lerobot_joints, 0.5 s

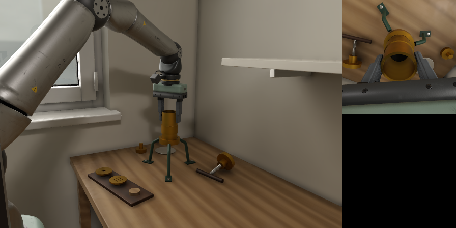R joints 67 37 5 74 -3 69 -4, 306 -546 188, 0 0 -100, 84 53 0, 55. Torso joints 532. Base. Camera -499 -80 411, 84 -49 -22, -50 -86 2
{"j1.pos": 67.3, "j2.pos": 36.7, "j3.pos": 5.4, "j4.pos": 74.2, "j5.pos": -3.5, "j6.pos": 69.0, "j7.pos": -4.1, "grip.pos": 50, "t1.pos": 531.5, "forward.pos": 0.0, "left.pos": 0.0, "turn_left.pos": 0.0}

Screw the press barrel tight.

{"j1.pos": 60.4, "j2.pos": 36.8, "j3.pos": -5.8, "j4.pos": 74.1, "j5.pos": 3.6, "j6.pos": 69.2, "j7.pos": 46.9, "grip.pos": 40, "t1.pos": 530.4, "forward.pos": -0.2, "left.pos": 0.0, "turn_left.pos": 0.0}
